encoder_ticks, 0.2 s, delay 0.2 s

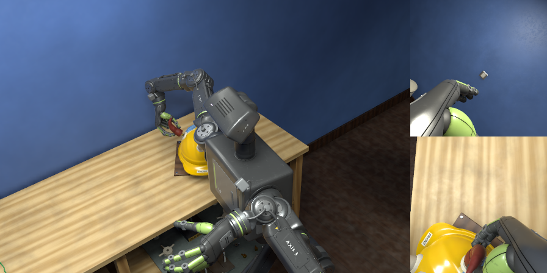R joints 64 114 -99 61 128 -91 -34, 31 -641 167, -55 60 -58, 69 -7 -72, 26, tips 15 25 124, 23 65 125, 6 67 125, -10 43 56, -22 42 51. L joints 68 83 -6 140 67 -84 134, 376 299 588, 82 -55 -16, -56 -83 -4, 96, tips 15 12 123, 21 -106 124, 4 -106 125, -13 -107 122, -28 -104 102. Torso joints 448. Base. Camera 550 981 1422, -30 -73 -61, -90 43 -8
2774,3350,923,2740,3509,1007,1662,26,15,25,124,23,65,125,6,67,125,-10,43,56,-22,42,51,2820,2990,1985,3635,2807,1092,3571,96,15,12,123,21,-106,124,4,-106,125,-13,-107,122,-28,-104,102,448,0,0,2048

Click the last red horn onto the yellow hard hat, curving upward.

2778,3358,903,2756,3510,1025,1660,11,15,36,122,23,60,124,6,61,122,-10,43,56,-21,42,51,2820,2990,1985,3635,2806,1092,3571,96,15,12,123,21,-106,124,4,-106,125,-13,-107,122,-28,-104,102,448,0,0,2048
